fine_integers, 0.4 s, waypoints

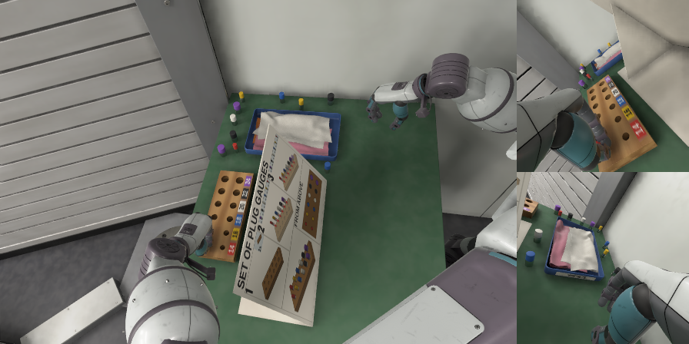R 442 -101 87, 0 -1 -100, 100 9 0, 36, tips 21 29 154, 30 86 154, 6 86 154. L 556 529 52, 9 1 -100, -61 79 -4, 0, tips 21 -46 153, 29 -59 154, 6 -70 156. Base. Camera 122 564 945, 47 -27 -84, -68 -72 -14
44249,-10115,8744,21194,23112,-159,3644,2150,2940,15360,2967,8626,15449,562,8622,15450,55567,52917,5164,-9810,28932,-261,0,2074,-4633,15283,2866,-5911,15353,562,-7041,15594,0,0,0

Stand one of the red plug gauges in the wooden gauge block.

44237,-10116,8757,21194,23110,-154,3640,2175,2930,15307,2957,8639,15452,593,8593,15452,55587,52883,4701,-9824,28928,-255,0,2374,-6831,14483,2866,-4706,14851,656,-5925,15084,8,-1,0
